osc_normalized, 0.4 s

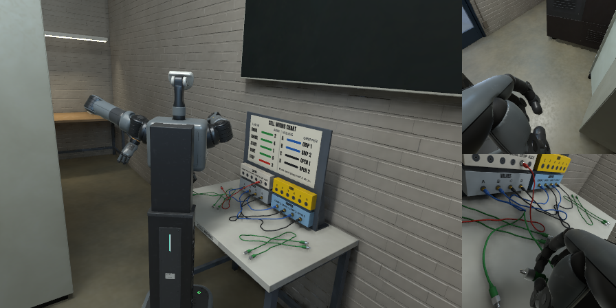R 338 -21 115, 23 -11 -97, -51 -86 -2, 0, tips 16 34 108, 25 55 110, 6 45 63, -14 43 56. L 373 417 223, 23 44 -87, 97 -4 24, 8, tips 17 -29 107, 25 -64 108, 6 -43 74, -13 -40 67. Base. Camera -1366 -245 807, 96 -1 -27, 0 -100 6

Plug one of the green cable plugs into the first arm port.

[-0.465, -0.028, 0.103, -0.025, -0.049, -0.111, 1.00, 0.000, 0.000, 0.000, 0.000, 0.000, 0.000, 0.000, 0.000, 0.000, 0.000, 0.000, 0.000, 0.000, 0.000, 0.000, 0.000, 0.000, 0.000, 0.83, 0.000, 0.000, 0.000, 0.000, 0.000, 0.000, 0.000, 0.000, 0.000, 0.000, 0.000, 0.000, 0.000, 0.000, 0.000]
